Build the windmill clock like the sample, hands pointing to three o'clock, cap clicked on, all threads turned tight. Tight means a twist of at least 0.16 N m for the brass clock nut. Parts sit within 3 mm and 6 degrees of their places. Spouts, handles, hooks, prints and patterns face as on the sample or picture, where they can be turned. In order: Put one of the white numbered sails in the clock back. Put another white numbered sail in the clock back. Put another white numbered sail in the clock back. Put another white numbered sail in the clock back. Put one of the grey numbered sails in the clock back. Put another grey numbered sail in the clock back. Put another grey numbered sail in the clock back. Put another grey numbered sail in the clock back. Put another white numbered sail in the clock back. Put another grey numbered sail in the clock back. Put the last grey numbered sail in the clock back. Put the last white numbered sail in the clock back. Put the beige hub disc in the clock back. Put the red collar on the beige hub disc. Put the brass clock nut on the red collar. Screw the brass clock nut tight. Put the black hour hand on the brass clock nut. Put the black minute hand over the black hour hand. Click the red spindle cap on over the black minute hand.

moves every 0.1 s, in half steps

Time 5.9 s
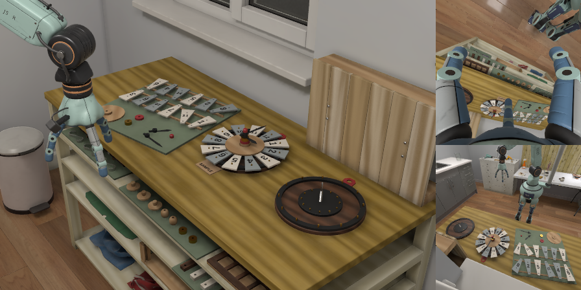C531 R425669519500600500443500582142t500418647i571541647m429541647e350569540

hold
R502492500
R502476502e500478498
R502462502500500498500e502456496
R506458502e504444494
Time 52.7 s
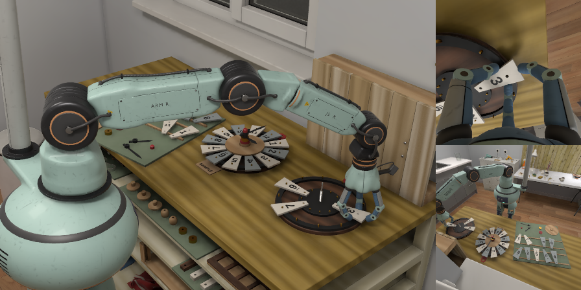C531 R592736552503600497480497402039t500473646i524513646m475514646e510639543

R500504500
R500502500
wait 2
Rt499507498i494497498m509492496
Rt500503499i498499499m503497499
Rt500499500i501501500m499501500
Rt500497500i503501500m497502500
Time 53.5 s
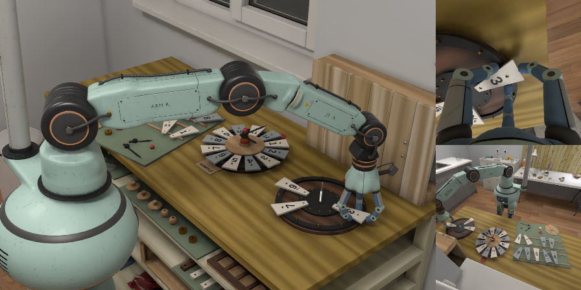C531 R592737552503600497480497402040t500472646i524514646m475514646e511640543

hold
Ri502501500
R500500500
R500490500t500499500
R500480500m501499500
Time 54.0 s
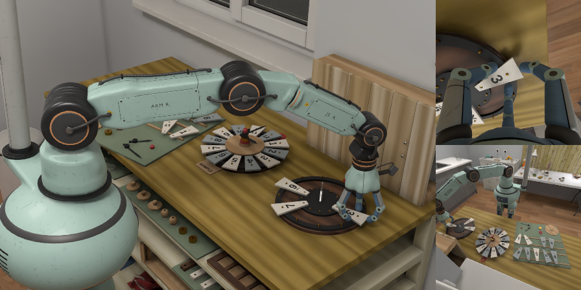C531 R592736552503600497480497402046t500470646i527515646m472516646e510639543

R500474500t500498500m500500501
R500476500i501501500
R500484500
Ri501501501
hold
Rm500501500
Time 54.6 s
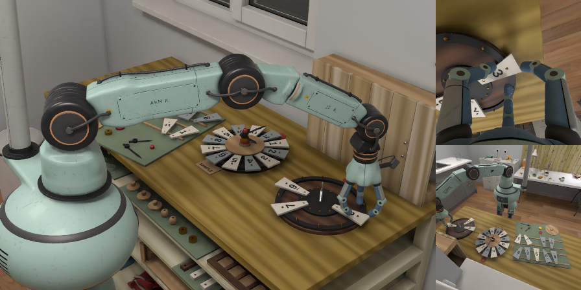C531 R592731552503600497480497402048t500468646i528516646m472516647e510636542

R500498500t500496500i503502500m497502500
R500486500
R498470502500498502500
R483450517500484502500
R465440537500468502500
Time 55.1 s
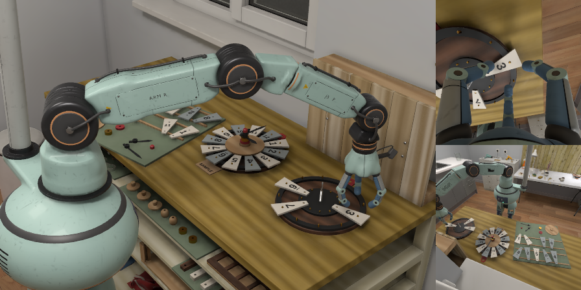C531 R589723555503600497489497401056t500464646i531518646m469518647e509630543

R444454554500454502500
R429478567498442502500
R425490575498436502500
R425494575498436504500
R425496573498436504500
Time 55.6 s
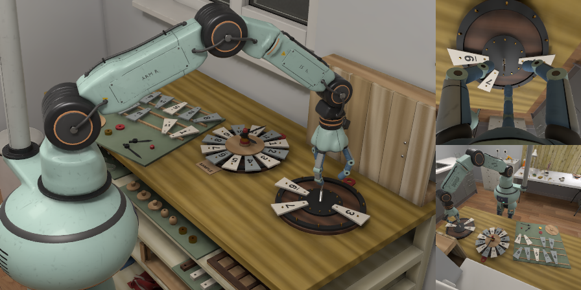C531 R572718572503600497538496408056t500464646i531518646m469518647e499609553

R427496573500436504500
R425496573500436504500
R425496573500436504500
R425496573500436502500
R425496573500436502500
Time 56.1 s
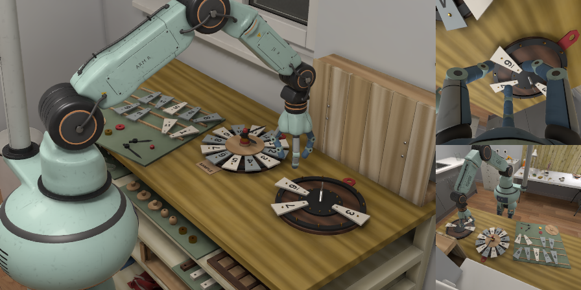C531 R552717592503600498585497447056t500464646i531518646m469518647e489600564

R425496575500436504500
R425496575500436504500
R425496575500434502500
R425494575500434502500
R425496573498436502500
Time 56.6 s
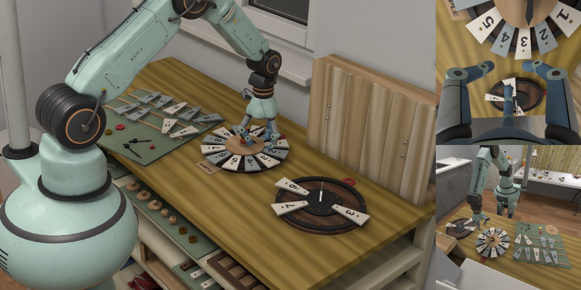C531 R529716615502600498599498512056t500464646i531518646m469518647e479595574

R425496573500436502500
R425496573500436502500
R423494575500436502500
R423496575500436504500
R425496573500436504500
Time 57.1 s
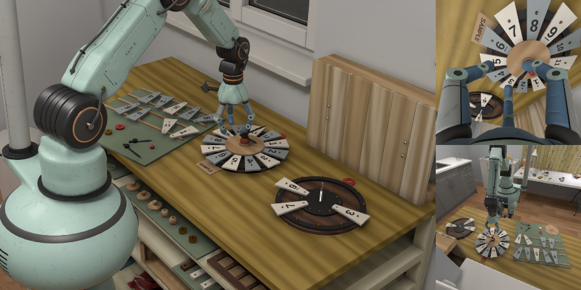C531 R508715635501600498574500567056t500464646i531518646m469518647e468594584

R425496573500436502500
R425496573500436502500
R425496575500436502500
R425496575502436502500
R425496573502436502500
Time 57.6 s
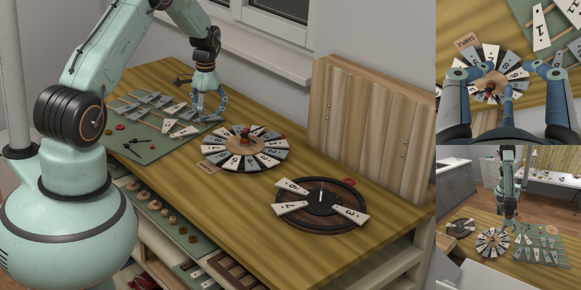C531 R490713654501600499528501596056t500464646i531518646m469518647e458597594

R425496573502434502500
R423496573500434502500
R423496575500436500500
R425498573502436500500
R427504573502438502500
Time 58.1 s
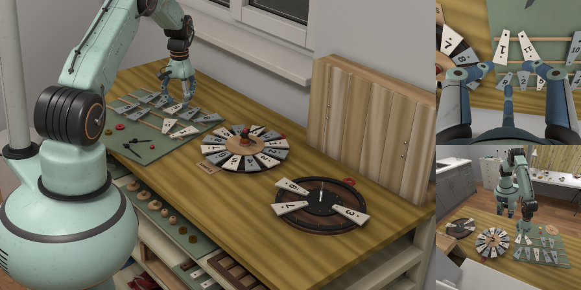C531 R467712676500600499461501592056t500464646i531518646m469518647e447604604

R435528564500446502500
R446556552500454500500
R469580531502472500500
R490588512502490500500
R498570502502498500500
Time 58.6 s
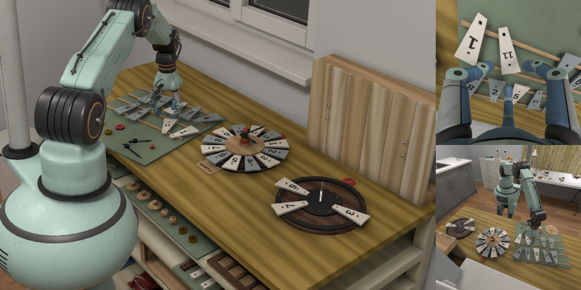C531 R458730685500600499437501577056t500464646i531518646m469518647e441621613

R500544500
R500520500
hold
hold
hold
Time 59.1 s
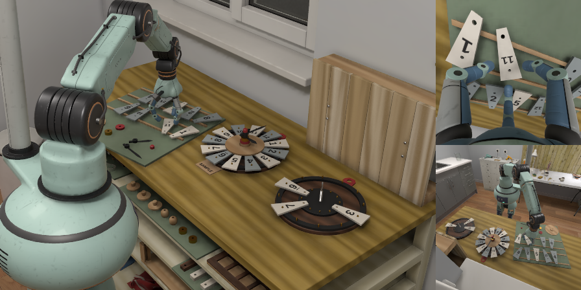C531 R458734685500600500437500577056t500464646i531518646m469518647e441625614

R502502504
R502506506
R502510504
R500512500
R500516500
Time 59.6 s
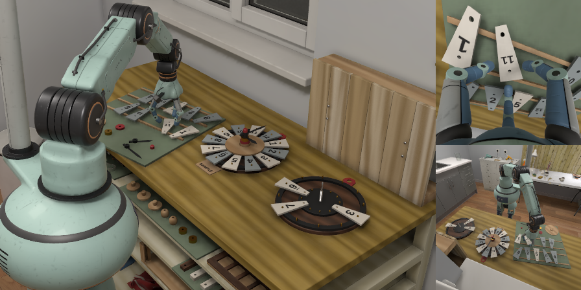C531 R458736686500600500437500577056t500464646i531518646m469518647e441627615

R500516500
R500512500
R500506500
hold
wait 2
Rt500509500i496498500m505497499
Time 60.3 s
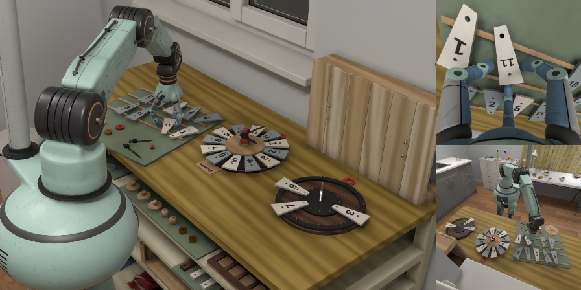C531 R458739686500600500437500577056t500464646i531518646m469518647e442629615

hold
R498500502t500504500i496498500m505497500
Rt500503500i496498500m504498500
R500502500i496498500m503498500
Rt500500501i499499500m501500500
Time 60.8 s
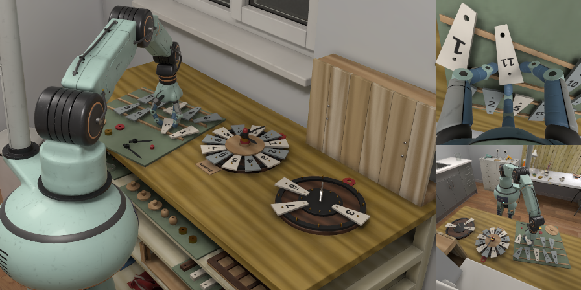C531 R458739687500600500437500577043t500472646i526516647m474515647e441629615

Rt500503499i495497498m506497498
Rt500507497i490494496m511494496
Rt500511495i487492494m514492494
Rt500510496i488492495
hold
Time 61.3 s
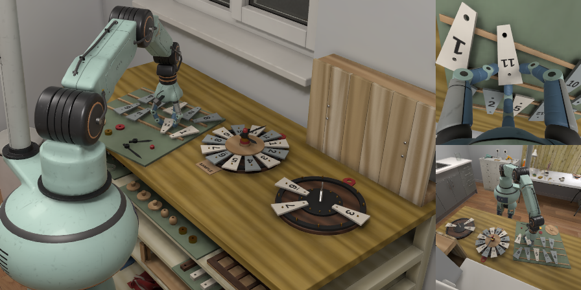C531 R458739687500600500437500577039t500473645i524515646m476514646e442629615

Ri489492496
hold
hold
R500492500
R500478498
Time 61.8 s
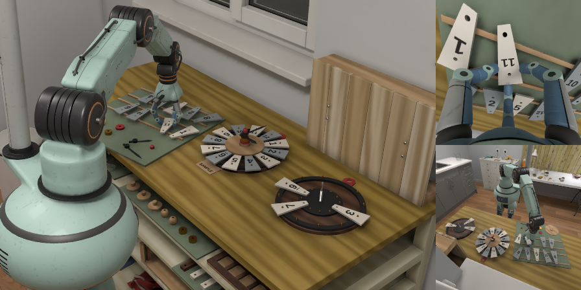C531 R458738686500600500437500577039t500473646i524515646m476513646e441629615

R500452500
R500424500i488491495m511496496
R510410492
R527410481
R549432464500500502500
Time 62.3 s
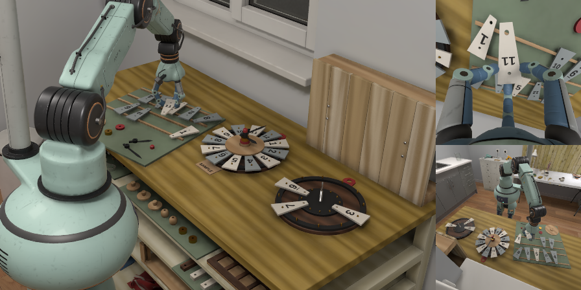C531 R462717683500600500437500577038t500473645i525515646m478512645e442614610

R572462451
R584488441500502500500i488490494m510497497
R586498439
R584502439
R586502439
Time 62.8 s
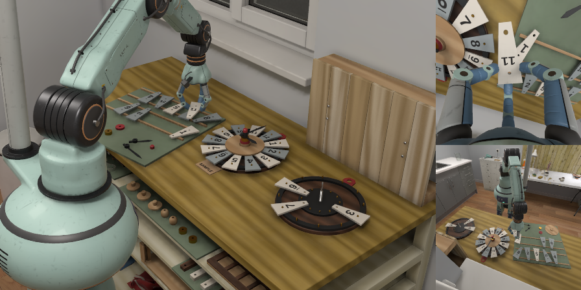C531 R484714667500600501437499578038t500473645i526514646m478512645e454604601

R586502439500500500500
R584502439
R584502439502500498500
R584502439
R586502439
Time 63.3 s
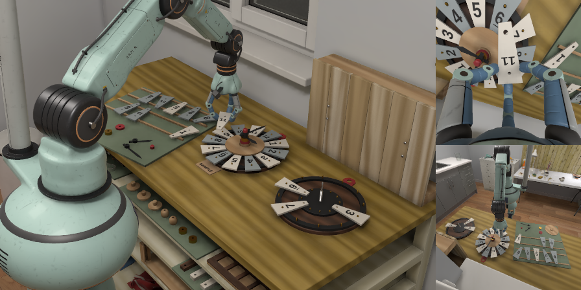C531 R508715650500600502437498578038t500473645i526514646m478512645e466602592

R586502439
R587502437
R587502437
R586502439500502498500
R584502439
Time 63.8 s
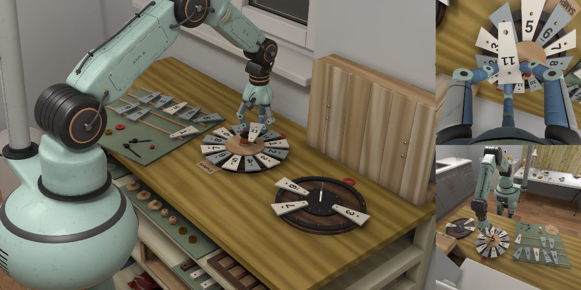C531 R531715633500600502438498578038t500473645i526514646m478512645e478604584

R584502439502500500500
R585502437
R587502437
R586504439500502498500
R586502439i487490494m509497497
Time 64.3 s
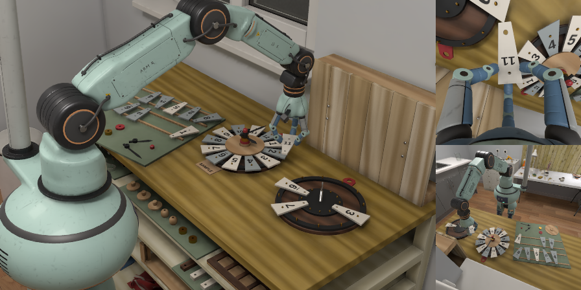C531 R554716616500600504438497579038t500473645i526514646m478512645e489610574

R584502439
R582510441
R580524441
R566546453502500498500
R539572472
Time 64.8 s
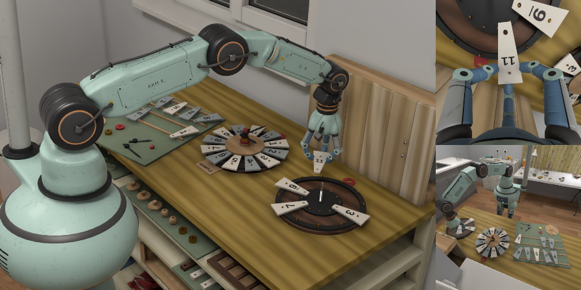C531 R575723602500600505438497579038t500473646i526514646m478513645e500626566

R518574489m508497498
R506556496
R502530500
R500514500
hold
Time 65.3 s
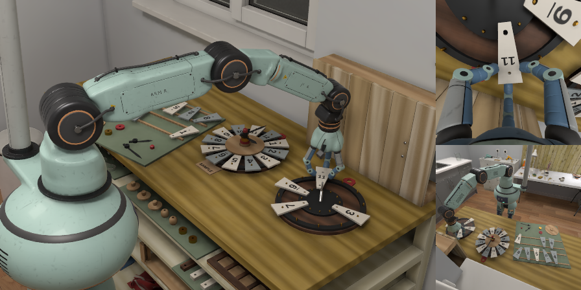C531 R576734601501600505438497579038t500473645i526514646m478513646e503637566

hold
hold
R500500502498492500500
R500502504496484500500
R500504504498486500500
R500506502
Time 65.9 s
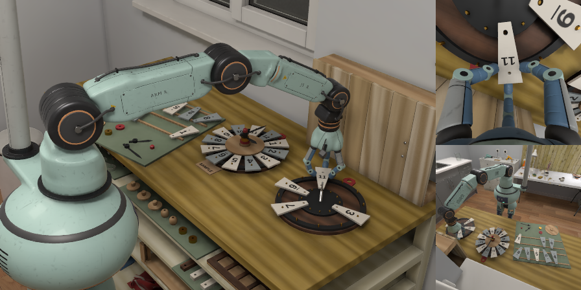C531 R576735601501600503432498573038t500473645i526514646m478513646e503638566

R500506500
R500508500
R500508500
R500506500t501509497i486491494m507498497
hold
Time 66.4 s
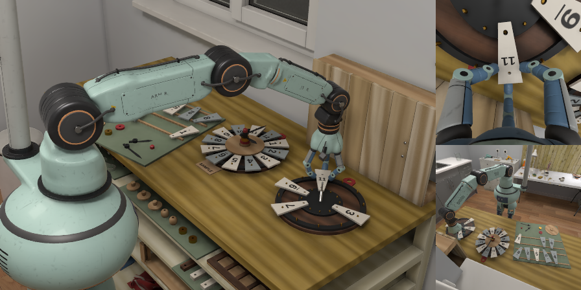C531 R576736601501600503432498573038t500473646i526514646m478513646e503640566

hold
hold
Rt500504498i493495497m504499499
Rt500499500i500499500m500500501
Rt500498500i502501500m498501500
Rt500497500i503502500m497502500
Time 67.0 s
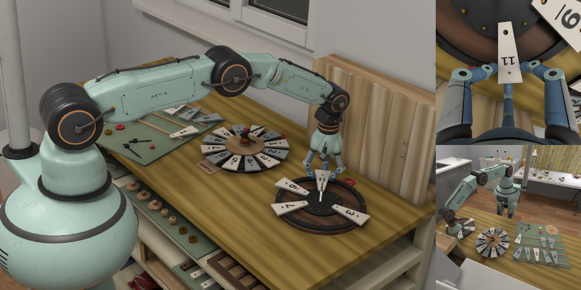C531 R576737601501600503432498573042t500471646i528515646m476513646e503640566

hold
Ri501501500
Rt500498500m497502500
Rt500498501
R500494500t500498501
R500484500t500498501m498501501
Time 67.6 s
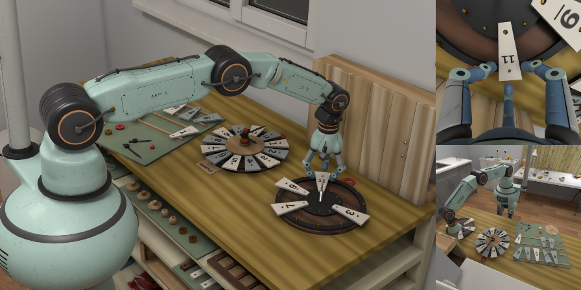C531 R576736601501600503432498573049t500468646i529517646m472516646e503639566

R500466500
R500446500
R500432500
R500428500
R500440498
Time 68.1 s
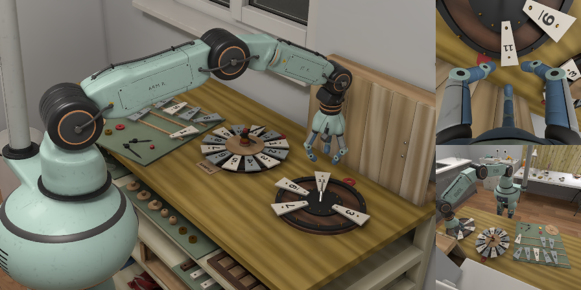C531 R576720601501600503432498573051t500467647i529517646m471517647e501629566

R502458500
R500478500
R500492500
hold
hold
hold
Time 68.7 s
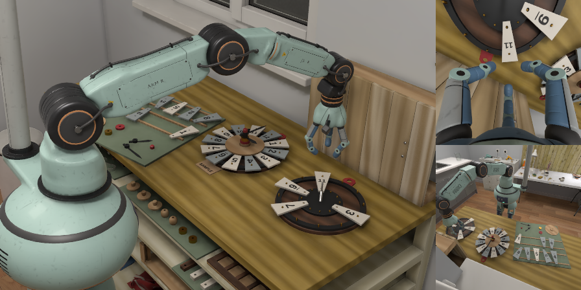C531 R576715601501600503432498573051t500467647i529517646m471517647e501625565

B500503500
B500508500
B500513500
B500519500
B500523500
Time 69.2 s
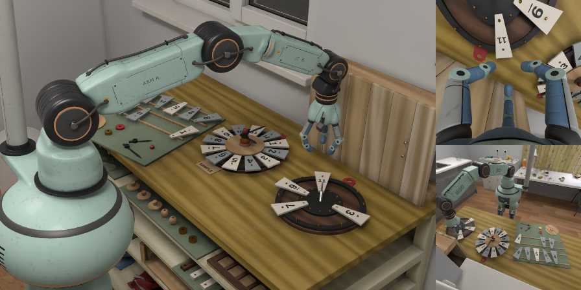C531 R572715606501600503432498573051t500467647i529517646m471517647e498625569

B500527500
B500531500
B500534500
B501535500
B501535500
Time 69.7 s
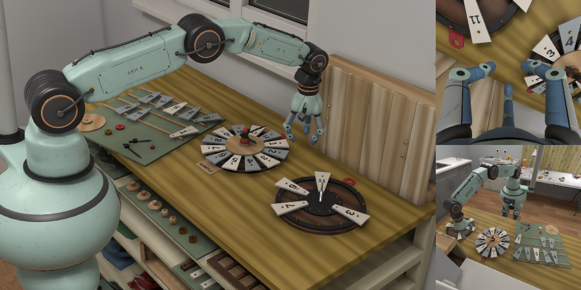C531 R562715621501600503432498573051t500467647i529517646m471517647e487625583

B500536500
B500535500
B500533500
B500531500
B500528500
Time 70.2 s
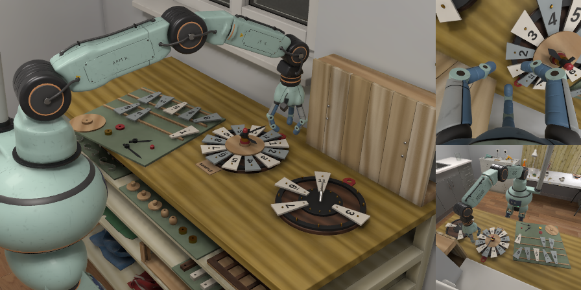C531 R551715636501600503432498573051t500467647i529517646m471517647e476625598

B500523500
B500518500
B500513500
B500508500
hold
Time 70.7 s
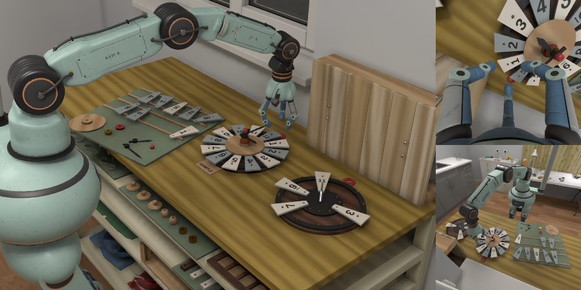C531 R546715642501600503432498573051t500467647i529517646m471517647e471625606

hold
hold
hold
hold
hold
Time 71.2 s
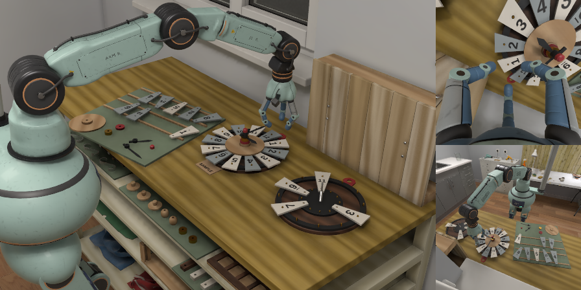C531 R546715642501600503432498573051t500467647i529517646m471517647e471625605

hold
R492494508500504500500
R479490521500510500500
R458492544500520500500
R441498564498528502500
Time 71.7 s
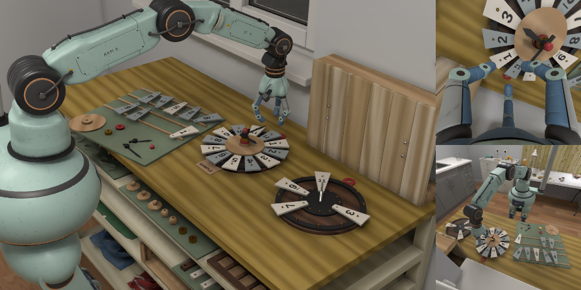C531 R540714648501600503440498580051t500467647i529517646m471517647e468621608

R431502573498534502500
R427504577500536502500
R425504579500536502500
R427504577498536502500
R427504577498536502500
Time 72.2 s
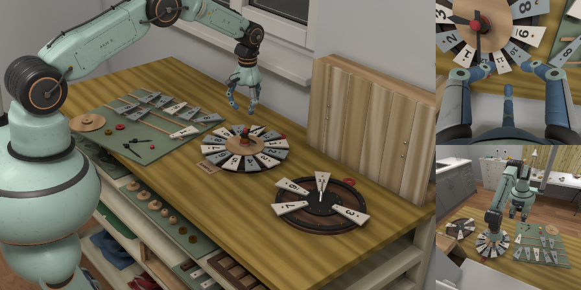C531 R520715670501600501470499596051t500467647i529517646m471517647e459616620

R427504577500536500500
R425506577500536500500
R425508577500536502500
R429518573500534502500
R437534568500532502500
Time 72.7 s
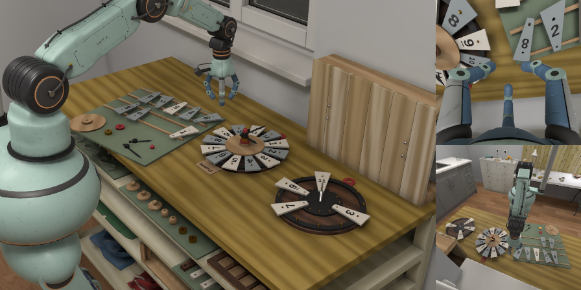C531 R500718690500600500503500600051t500467647i529517646m471517647e449617631

R454560548500522500500
R475580527500512500500
R490568512
R498544504
R500520500
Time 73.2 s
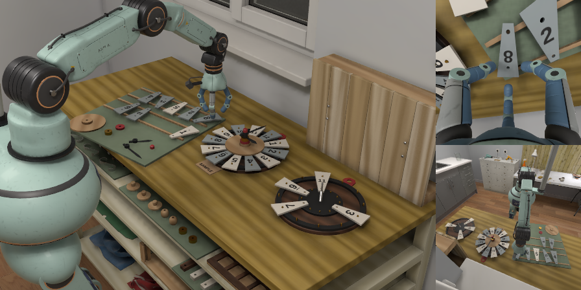C531 R495734696500600499512501599051t500467647i529517646m471517647e447629637

R500506498500500500500
hold
R500500500
R500502500
R500512500
R498520500
R498520500
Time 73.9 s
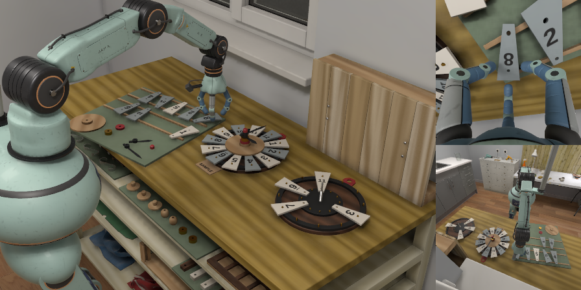C531 R495737696500600499512500599051t500467647i529517646m471517647e447631638

R498516500
hold
R500502500
hold
hold
Rt500505500i496498501m505497500
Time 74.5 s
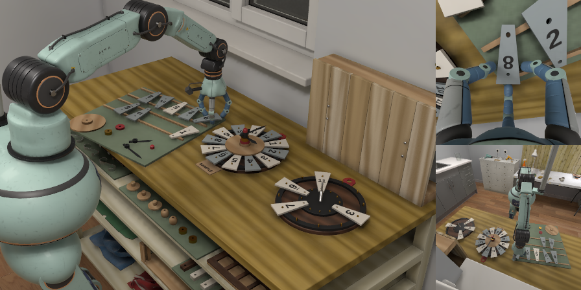C531 R495739696500600499512500599050t500467647i529517646m471517647e448632638

R500500498
Rt500505500i496498500m505497500
Rt500501499m502499499
Rt500505498i493496497m507496497
Rt500509497i488493495m512493495
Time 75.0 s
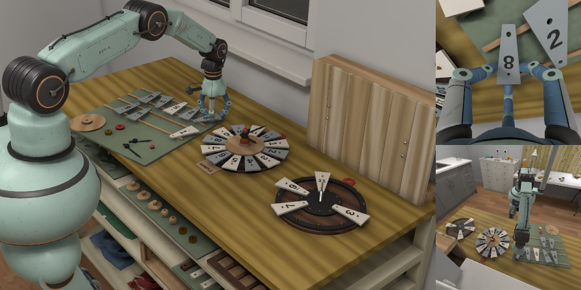C531 R495739695500600499512500599042t500471646i526515647m476514646e448632638

Rt500511496i486492494m514492494
Rm512493495
R500498500
R500484500
R500466500t500510497
R500438500500502500500
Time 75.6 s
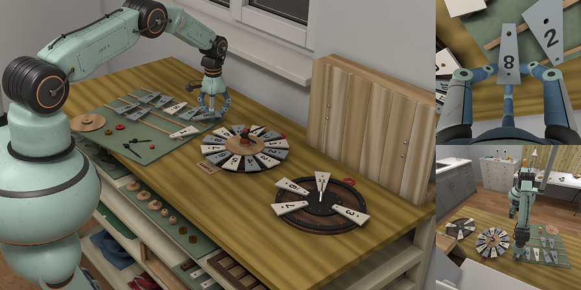C531 R495735695500600500512500599039t500473646i524515646m477513646e447629637

R502414496500506500500
R509408476500522500500
R518418453500542502500
R529448429500564502500i488491495
R538478409500582502500
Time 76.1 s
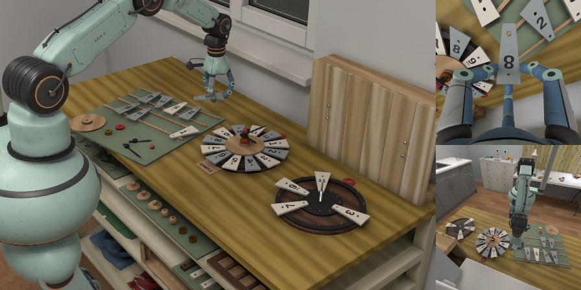C531 R498715688500600500535500594039t500473646i524515646m477513646e447611630

R540496401498590502500
R540500399498592502500
R540500399498594502500
R540500399498594500500
R540502401498592500500
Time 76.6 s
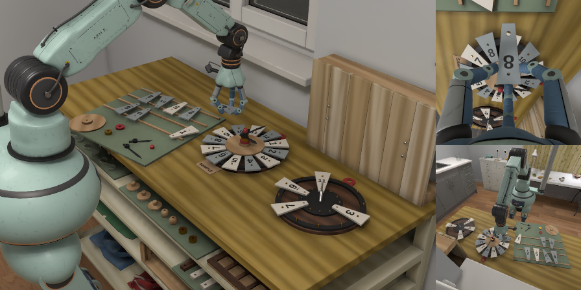C531 R509714659499600500596501527039t500473646i525514646m477513646e453602616

R540502399498592502500
R540502399498592502500
R540500399498592500500
R538500401498592500500
R538502399498592502500
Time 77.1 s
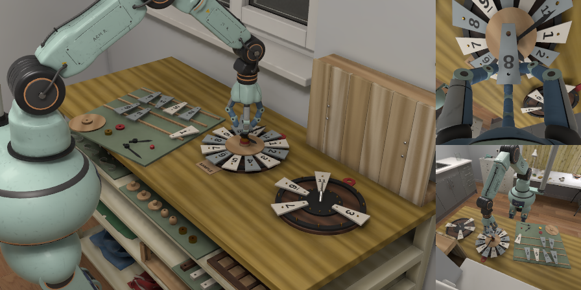C531 R520714631498600500582502443039t500473646i525514646m477513646e459598602

R540502399498592502500
R540502401496592502500
R540500401496592502500
R540500401496592500500
R538502399496592500500
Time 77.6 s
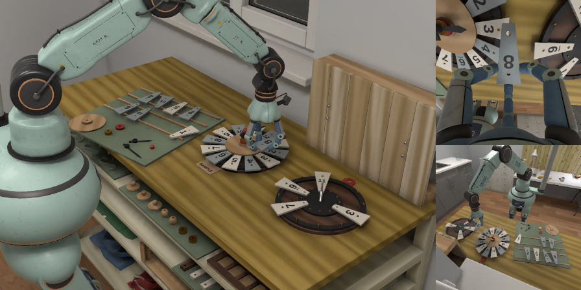C531 R531715604496600501509501400039t500473646i525514646m477513646e466599588

R538504399496592502500
R538514403496590502500
R535532413496580500500
R524558439496558500500
R513576466498532500500
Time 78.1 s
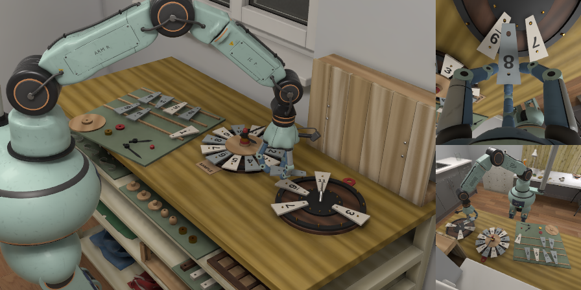C531 R540722580495600501438498422039t500473646i525514646m477513646e473608576

R507566486498514500500
R502544496
R498522500500500498500
hold
hold
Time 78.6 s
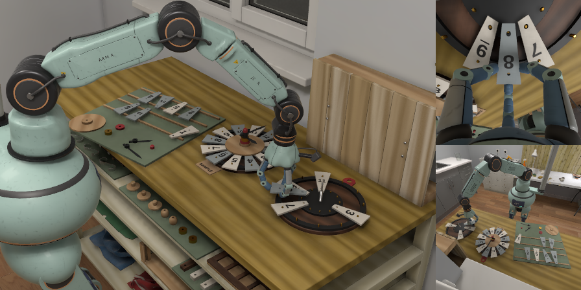C531 R540733578496600501433498426039t500473646i525514646m477513646e476615575

Rt500511496i489491495m510493496
R500500502
R500508502
R500516500500500498500
R500518500
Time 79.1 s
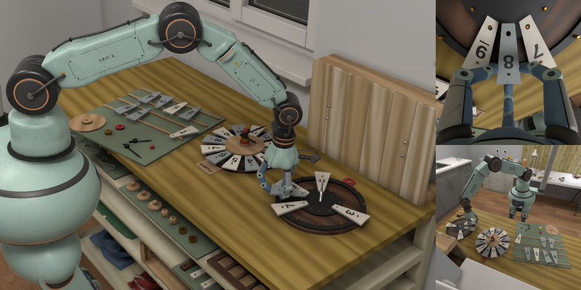C531 R540735578497600501433498426039t500473646i525514646m477513646e476616575

R500512500
R500508500
R500506500
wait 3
Rt500506498i494495498m505496498
Rt500501500i499500500m501500500
Rt500498500i502501500m498501500
